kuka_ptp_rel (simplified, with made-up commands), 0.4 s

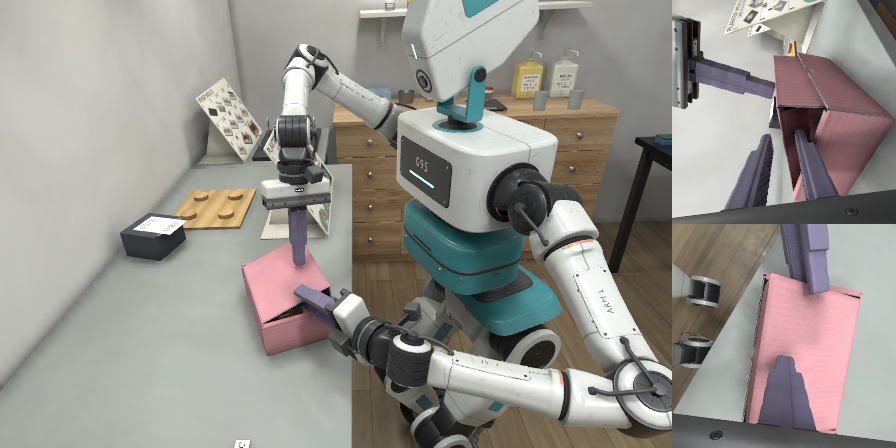R joints 128 16 -114 100 -57 66 -20, 428 -1 128, 9 14 -99, 100 2 9, 0. L joints 16 63 -29 118 -46 34 -146, 445 104 104, 34 -93 -13, -32 1 -95, 28. Torso joints 287. Base. Camera 597 757 625, -28 -83 -48, -94 34 -4

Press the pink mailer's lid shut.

R: PTP_REL {A1 -0.05, A2 -0.02, A3 -0.04, A4 0.01, A5 -0.05, A6 -0.07, A7 0.02}
R: GRIP(0.3)
L: PTP_REL {A1 4.44, A2 1.28, A3 0.66, A4 -9.18, A5 6.60, A6 12.33, A7 5.91}
L: GRIP(28.0)
